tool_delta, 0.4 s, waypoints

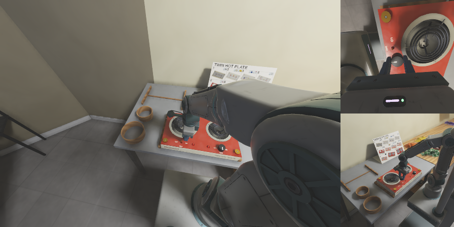R 83 514 306, -1 100 1, 17 -1 98, 33. Base. Camera 633, 0 75 66, 100 0 0

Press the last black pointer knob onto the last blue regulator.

R537487502500501500490 B500500500
